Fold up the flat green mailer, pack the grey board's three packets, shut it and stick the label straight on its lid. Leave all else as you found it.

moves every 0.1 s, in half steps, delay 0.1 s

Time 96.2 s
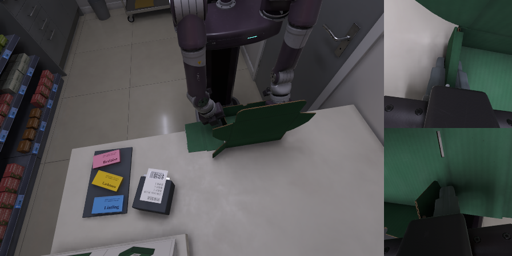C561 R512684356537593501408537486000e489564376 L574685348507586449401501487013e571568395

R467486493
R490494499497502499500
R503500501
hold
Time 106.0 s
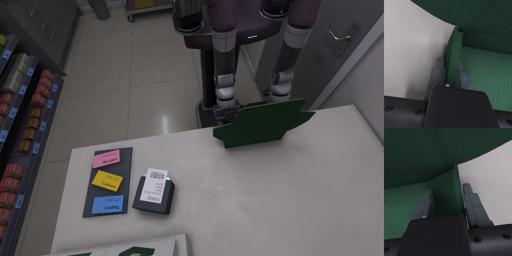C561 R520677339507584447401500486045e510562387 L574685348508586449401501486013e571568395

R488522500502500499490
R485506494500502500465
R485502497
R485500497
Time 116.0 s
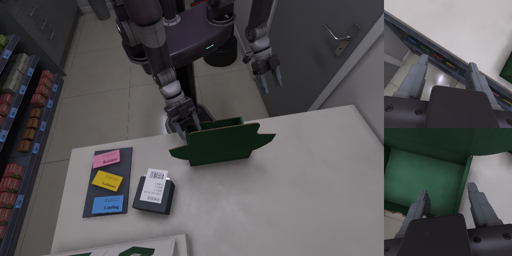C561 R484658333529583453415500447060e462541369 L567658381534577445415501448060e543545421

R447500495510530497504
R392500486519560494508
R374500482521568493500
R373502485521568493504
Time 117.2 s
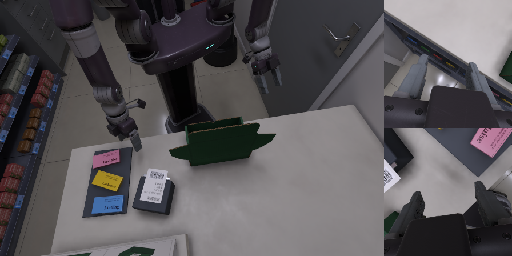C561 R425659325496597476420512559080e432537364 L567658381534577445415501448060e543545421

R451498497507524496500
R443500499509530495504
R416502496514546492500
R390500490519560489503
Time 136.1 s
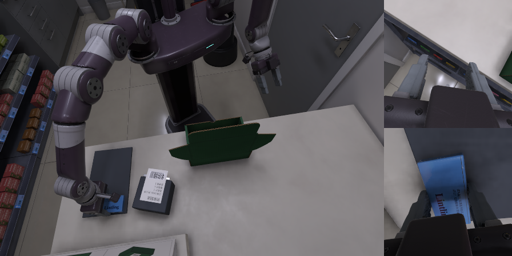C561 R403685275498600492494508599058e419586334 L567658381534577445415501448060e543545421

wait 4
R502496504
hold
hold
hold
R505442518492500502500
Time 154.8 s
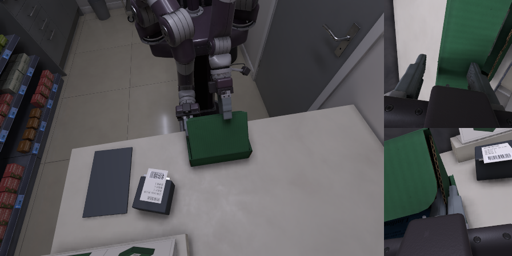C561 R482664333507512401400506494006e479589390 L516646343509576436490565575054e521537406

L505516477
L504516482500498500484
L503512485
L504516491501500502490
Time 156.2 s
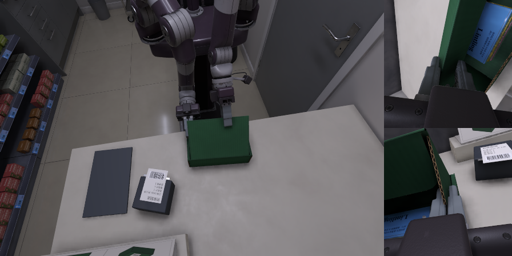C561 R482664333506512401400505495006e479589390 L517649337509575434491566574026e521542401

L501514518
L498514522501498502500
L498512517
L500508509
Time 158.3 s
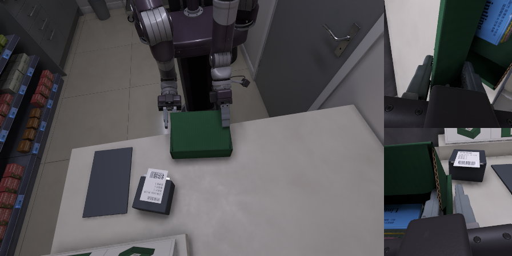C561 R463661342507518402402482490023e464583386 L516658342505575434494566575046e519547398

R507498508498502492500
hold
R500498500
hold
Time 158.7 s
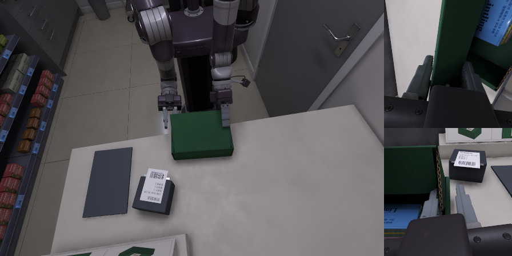C561 R463661342506518402402483490026e464583386 L516657342505575434494566575045e519547398

hold
R492498486503498519500 L503510510
R484500463506494545503 L504522520
R478502448508492561500 L506534524503500501500
R474502439511494569500 L508542527506502499518
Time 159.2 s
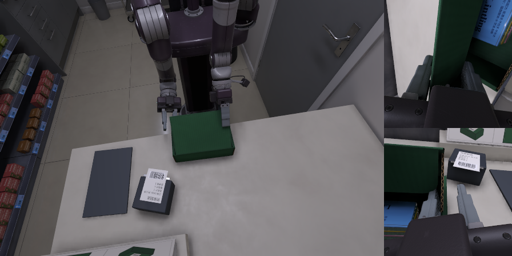C561 R463661340507521402404473488029e462581385 L516657342505574433493567574046e519548398

R466504430512496576496 L514546534520504496500
R499502498501500497500 L501500497500500500500
R496502525
hold
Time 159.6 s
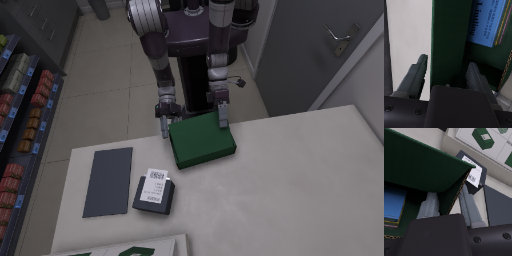C561 R464661333510529405419447475030e459576383 L513659343506575434487566574064e517548398

L504498503499504498482
R497498504497504504500
hold
L501498502500500500500
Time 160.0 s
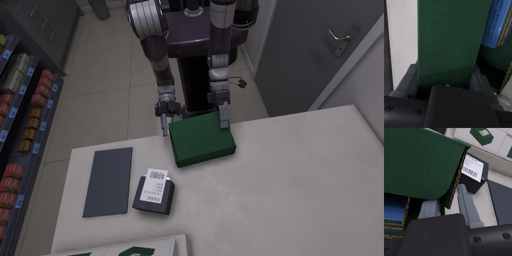C561 R463661334509528404417450478031e460577383 L514659342505574433489567573064e517549398

hold
hold
hold
R502502504497500470497 L502498504500500500510
R505506504494500439500
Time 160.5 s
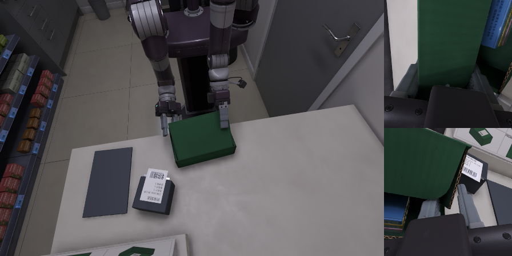C561 R463662334509527404417449478031e460577383 L514659342505574433489567573063e517549398

R507510505493500429500
R507508505493498433500
R507506496496498459500
R507502485500500487472 L501498502500500500490
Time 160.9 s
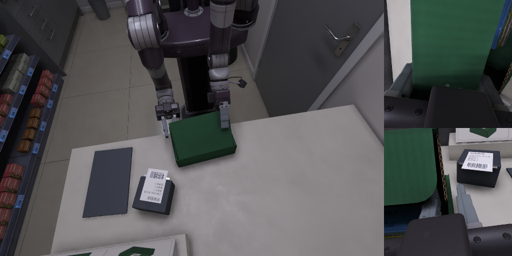C561 R464663334519516403402494479028e455586381 L514659342505574433489567573074e517548398

R505500488
R501498497500500500500 L501500502
hold
hold
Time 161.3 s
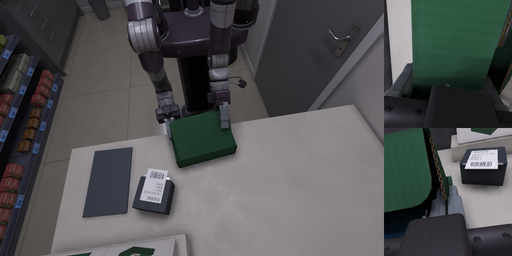C561 R466664332521514403402500479006e455587381 L514659342505574433488567573072e517548398

hold
L500500504499500498514
L493500513503488494500
R500498500 L487500518507478492500
R504500500498502501500 L491498512
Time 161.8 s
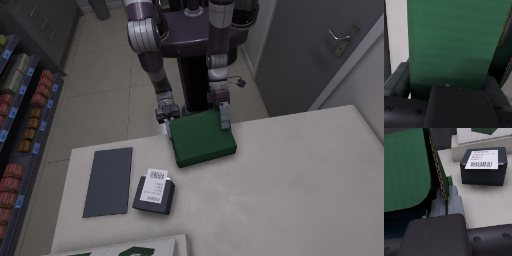C561 R466664332521514403402500479006e454587381 L514659343509575434487566573086e515548398

R513500500497504499500 L501498502
R529500498499506498500 L511494494499504498500
R538500495500508500500 L517490489497506499500
R544500497500510500500 L519490489498508501500
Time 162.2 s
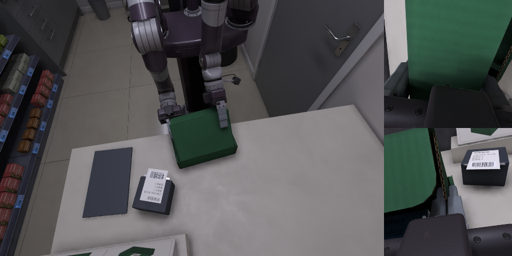C561 R468664331518513403402501481006e459588381 L513658343514575436485566574086e514548399

R546502497499510498500 L519490489498508501500
R544502497499510498500 L516488491497508499500
R539502497499510498500 L513488491497508499500
R530502500 L511492494
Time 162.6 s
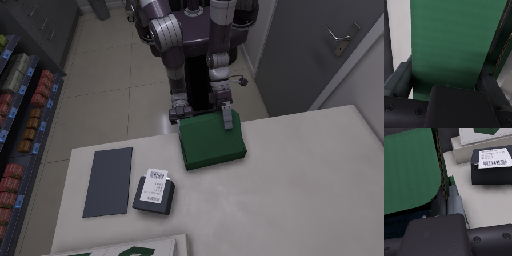C561 R476664330512512401401502488006e472589385 L517657341511575434488566574086e518547398

R521500500500504500500 L507496496500502500500
L504496498500502500500
hold
hold
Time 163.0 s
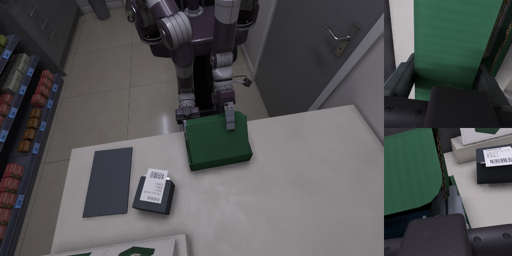C561 R482665329507511401400502493006e478589387 L519655339508574434491567574086e521546398

hold
R501500502
hold
L500498504
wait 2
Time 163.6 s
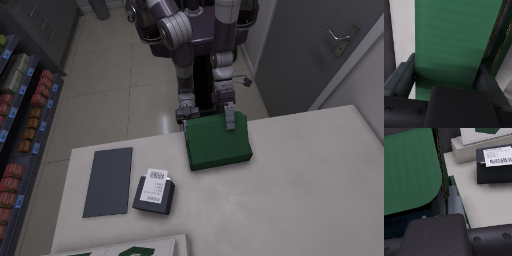C561 R482665329507511401400502493006e478589387 L519655340508574434491567574086e521546398

hold
L491500500500496500493
R499498503500500500522 L482502501503492501500
R496496500 L484504504
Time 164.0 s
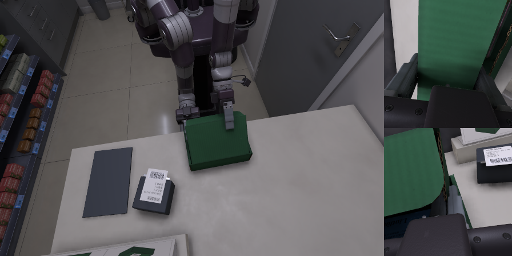C561 R482665329508511401400503493006e478590387 L517655339510574434489567574080e520546398

R493494499 L493502504502498499500
L499500503
R498496505
R499496523
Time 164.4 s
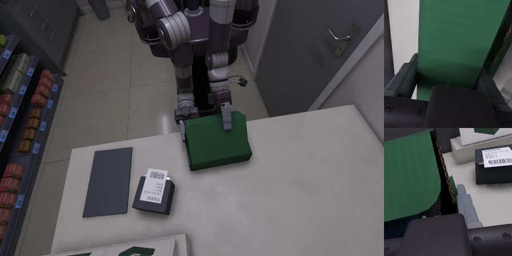C561 R481664329508511401400502493028e477589387 L516656339511575435488566574080e518546399

R499494544
R495490562
R495490574 L499498503500500500482
R495490566 L501494497
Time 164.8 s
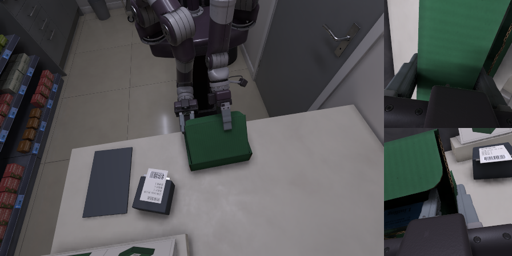C561 R480663340508512401400502493028e480588390 L516656339511575435488566574080e518546398

R488492552 L502490492500500500471
R448490522 L502492492
R411488492500500504500 L501494493
R414490472503498521500 L499502498
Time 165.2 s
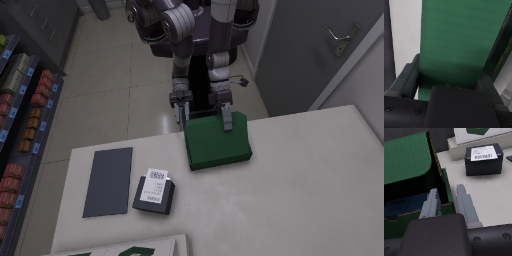C561 R475661348508512401400502493028e480588394 L516654338511575435488566574074e518546399

R438496461506496540500 L497508506
R464500451510494556500 L498518517
R483502448510492565503 L499524519
R486502446512492568500 L500530521
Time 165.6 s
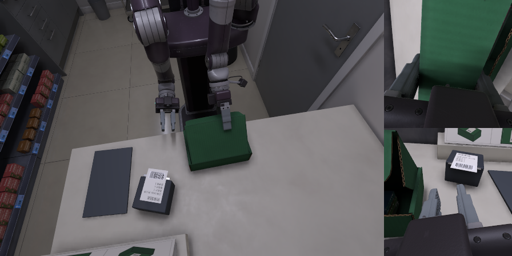C561 R460661338506520402406469488028e461583384 L516656339511574434488567573074e518547398

R487502443513492570500 L500534521
R488502445513492570500 L501536518
R486502446513494570500 L502538520516500500500
R484502445513494570500 L500538525534500504500
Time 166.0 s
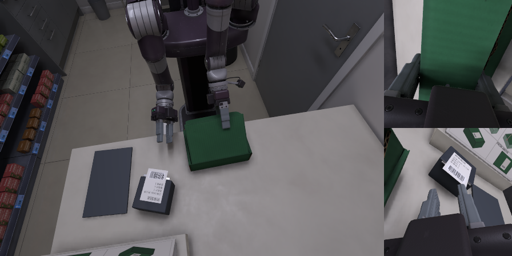C561 R457662325499530405436427477031e458576381 L515660342511571430488571570076e515551397

R485502442515494569503 L499536528549500505500
R486502441515494569500 L500542525537500505497
R488502445513494566500 L501552522516500500500
R492502465509496541500 L502558517504500498500
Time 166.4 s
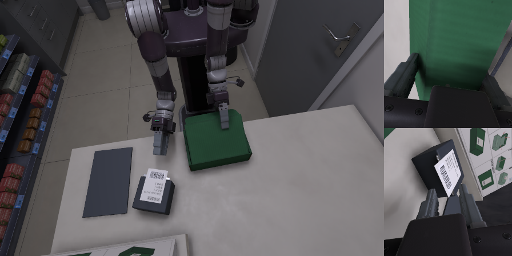C561 R454662313486536408483407467034e459574378 L514664347510580440487561578088e516550397

L503554510499500498500
R502500499501500502500 L503548505502500499500
R503500501 L505544504506500499500
L504538503
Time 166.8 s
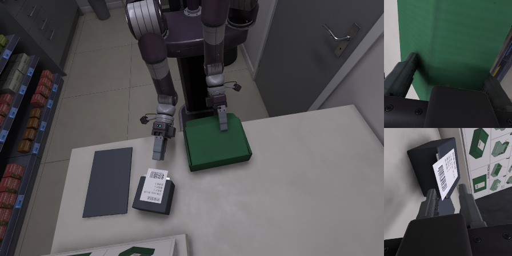C561 R453662310483536408495407464034e460574377 L514673348511573433488568572093e511560393

L505532504
L503516501
L504510507
R501498502 L504494507
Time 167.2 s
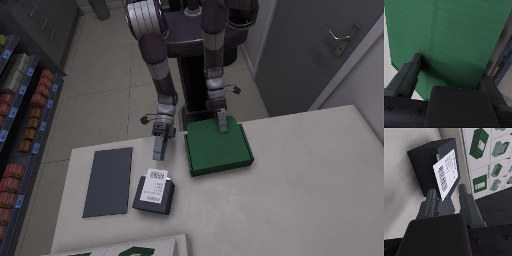C561 R453663310483536408494407464034e460574377 L514676348511574434488567573080e510564391

L505470504507500501490
L510436492503500501490
L516416480500500500462
L528418460
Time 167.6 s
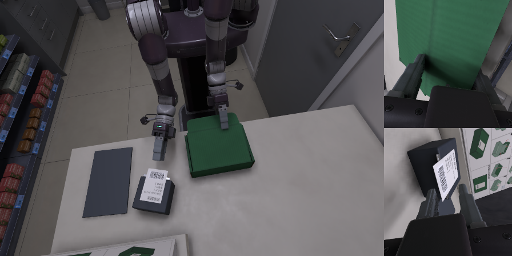C561 R453663309483537408494407464034e460574377 L515669347511576436488565575069e513556394

L537428439497500499460
L543432429
L542442439497498499500
L525460462
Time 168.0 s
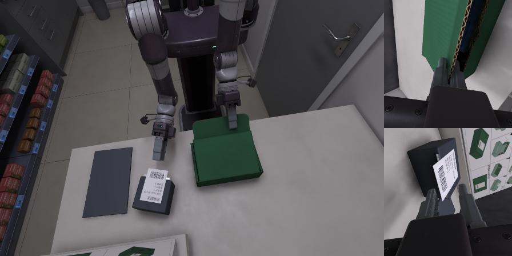C561 R453663310483537408494407464034e460574377 L523651333511575434489567574006e523545398

L509484491
hold
hold
hold
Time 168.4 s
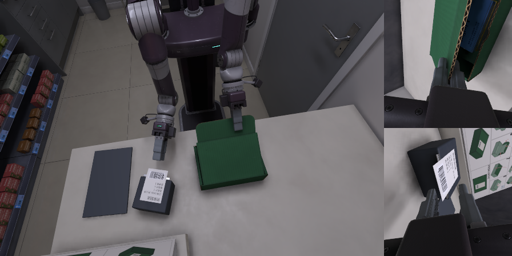C561 R453662310483536408494407464034e460574377 L526648330512574433489567573006e526542399

R508498527495502471500
R515498553490506440503
R516496559487508430500 L498496505
R516496559487506430500 L497492511
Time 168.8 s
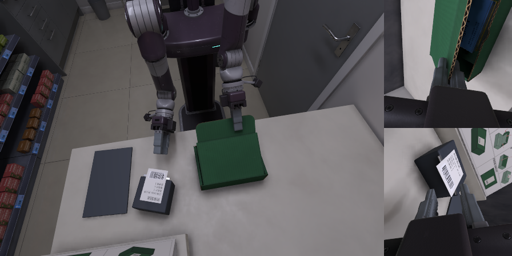C561 R455662315489536407473409468037e459573379 L526648330512574433489568573006e526542399

R517496561487506430500 L494484519
R516496559487506430500 L491480525501502502500
R516494559487506430500 L490478528
R516494562486506428503 L490476528
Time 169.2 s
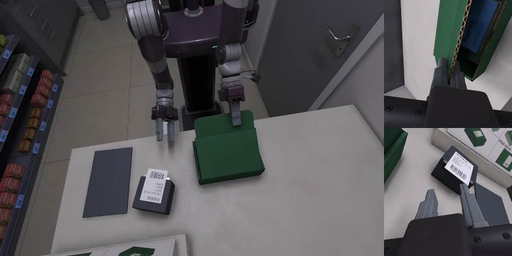C561 R458662328502530405428434478037e458576382 L524645334511574434489567573006e526540402

R517494561486506428500 L489476529
R520496557488504432500 L490478528499502503500
R537498551489504442500 L492480523
R561500540490504457500 L493486517
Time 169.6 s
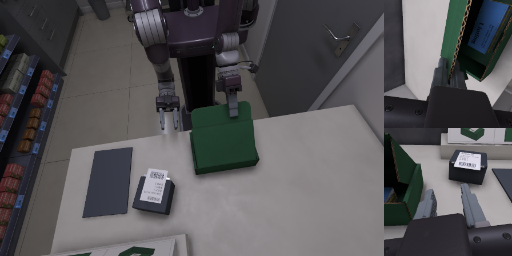C561 R463661343510516402402485487040e460584384 L522640340510574433490567573006e525535408

R586506524495502478500 L497490511
R597510511 L499492507
R563506507
R521500505
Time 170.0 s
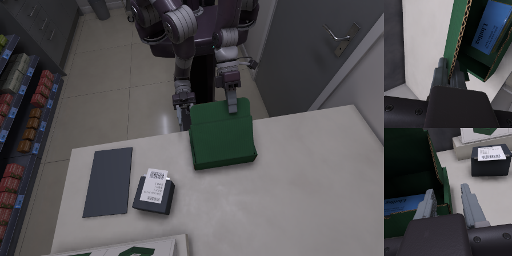C561 R479662346510511401401498489040e481589394 L521638342510574434490567573006e525533411

R501498502
hold
hold
hold
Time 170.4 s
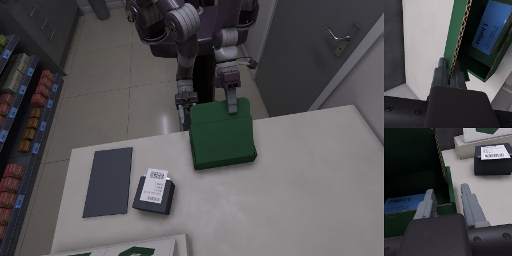C561 R481663347511512401401498489040e484588395 L521638342510574434490567573006e525533411

R504500470499500498497
R509504441
R509506429501500497497
R509506433502502499495
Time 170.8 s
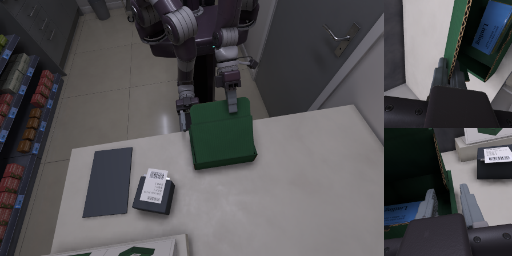C561 R483663340510511401401499489037e481589392 L521638342510574433490567573006e525533411

R506504453
R504502473
hold
R500498500
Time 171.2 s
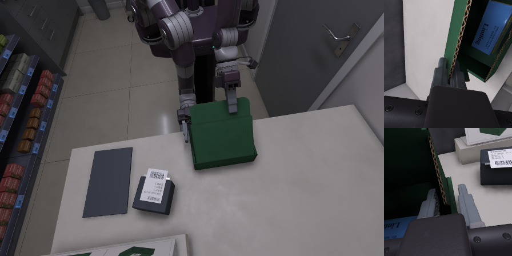C561 R484664328510511401400499490032e479589387 L521638342510574433490567573006e525533411

hold
R500498500500500500468
hold
R499500503
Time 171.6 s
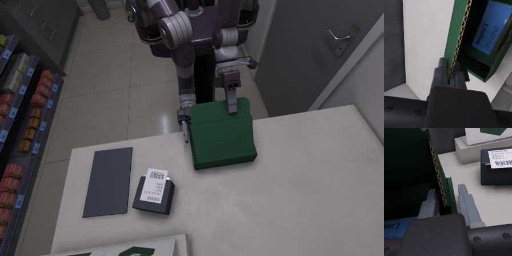C561 R484664328510511401400500490018e478589387 L521638342510574433490567573006e525533411

hold
R498500501500500500500 L499498503
R498498501
L499498503500500500530
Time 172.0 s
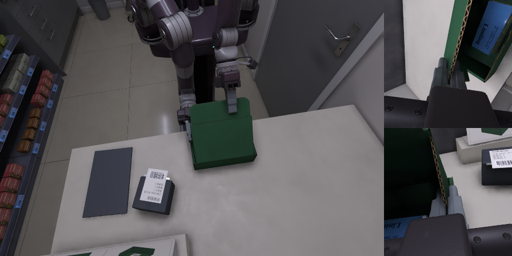C561 R484664328511511401401500489006e478589387 L521638342510574433490567573006e525533411

hold
hold
hold
L499496503501500502516
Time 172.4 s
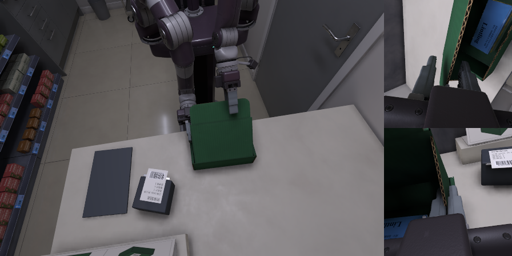C561 R484664328510511401401500489006e478589387 L521638342510574433490567573036e525533411

L498482517
L497466531500500500508
L494460540
L495462537500500500504
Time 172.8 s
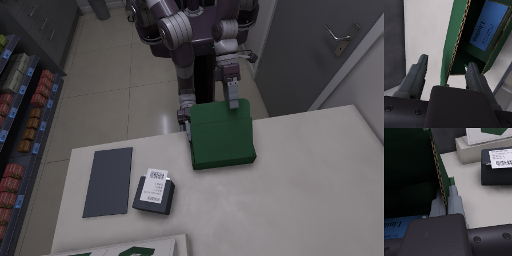C561 R484664328510511401401500489006e478589387 L520633346509574434490567573060e526530416

L496470530
L497480520
L499490510
hold
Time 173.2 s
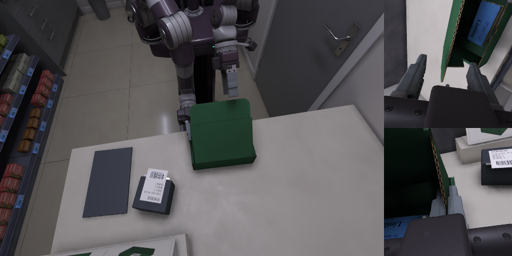C561 R484664328510511401401500489006e478589387 L520627352509574433490567573064e528525424

hold
L500468470495502498500
L501446440488506500500
L502474428490506499500
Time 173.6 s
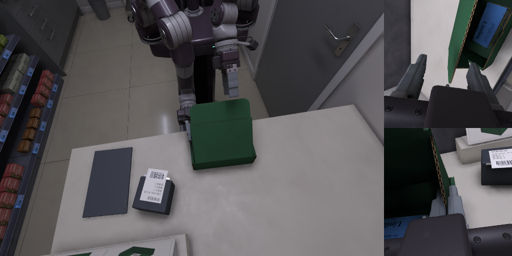C561 R484664328510511401401500489006e478589387 L520625349509573432490568572064e529525425

L505510434495504498500
L502530474
L496536518
L495538532500500500500
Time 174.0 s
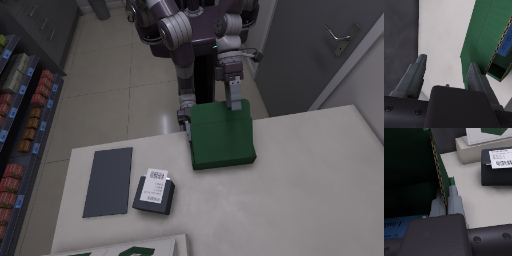C561 R484664328510511401401500489006e478589387 L520626337507570429493571570064e528528417

L496542527503500501500
L499544514
L500548504504500500503
L502550499509500500503
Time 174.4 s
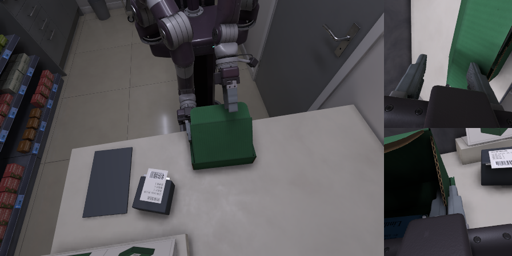C561 R484664329510511401401499489006e478589387 L520635341507571430493571571065e526532413

L502552499512500500493
L502544492
L502532483503500501490
L502530483500500500500
